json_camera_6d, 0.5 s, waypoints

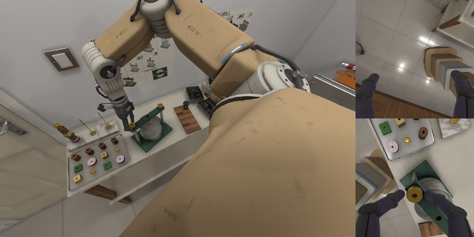R -212 28 578, 0 62 79, -12 -78 61, 35, tips 0 -26 146, 0 25 147. L -507 382 100, 0 62 79, 56 -65 51, 126, tips 0 75 146, 0 -74 147. Base. Head -56 52. Camera 661, 0 -62 -79
{"right": {"position": [-0.212, 0.028, 0.578], "rotation": [-0.993, 0.094, -0.072, -0.118, -0.781, 0.614], "gripper": 0.035, "thumb": [0.000, -0.026, 0.146], "index": [0.000, 0.025, 0.147]}, "left": {"position": [-0.507, 0.382, 0.100], "rotation": [-0.831, -0.438, 0.343, 0.557, -0.653, 0.514], "gripper": 0.126, "thumb": [0.000, 0.075, 0.146], "index": [0.000, -0.074, 0.147]}, "base": [0.000, 0.000, 0.000], "head": [-0.980, 0.903]}

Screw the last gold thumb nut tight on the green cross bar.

{"right": {"position": [-0.212, 0.028, 0.578], "rotation": [-0.993, 0.093, -0.071, -0.117, -0.781, 0.614], "gripper": 0.023, "thumb": [0.000, -0.021, 0.146], "index": [0.000, 0.018, 0.147]}, "left": {"position": [-0.507, 0.382, 0.100], "rotation": [-0.831, -0.438, 0.344, 0.557, -0.652, 0.515], "gripper": 0.126, "thumb": [0.000, 0.075, 0.146], "index": [0.000, -0.074, 0.147]}, "base": [0.000, 0.000, 0.000], "head": [-0.979, 0.903]}
